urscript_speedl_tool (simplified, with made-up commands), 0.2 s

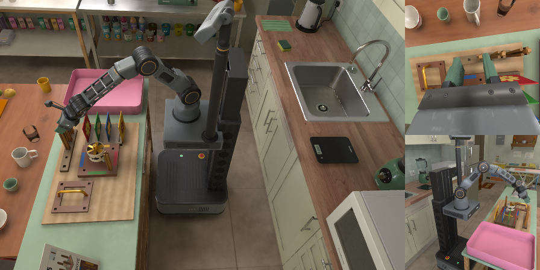R -581 1111 902, -64 77 -7, -11 0 99, 40. Base. Camera 1336, 6 78 62, 100 -7 0

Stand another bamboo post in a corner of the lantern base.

speedl(in_tool([0.031, 0.062, 0.115, 0.00, 0.00, 0.00]), a=5)
rq_move(148)
set_base([0.000, 0.000, 0.00])
